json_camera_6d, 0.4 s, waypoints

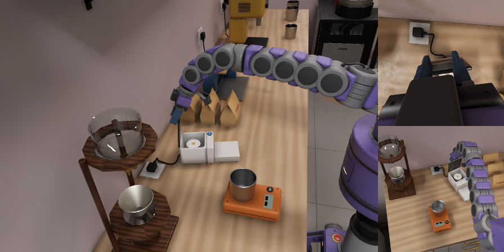R -58 -34 1228, -38 74 56, 3 -59 80, 40. Base. Camera 898, -8 -80 -59
{"arm": {"position": [-0.058, -0.034, 1.228], "rotation": [-0.923, -0.325, -0.203, 0.032, -0.593, 0.804], "gripper": 0.040}, "base": [0.000, 0.000, 0.000]}

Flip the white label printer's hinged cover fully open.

{"arm": {"position": [-0.087, -0.026, 1.236], "rotation": [-0.920, -0.330, -0.210, 0.030, -0.596, 0.802], "gripper": 0.038}, "base": [0.000, 0.001, 0.000]}
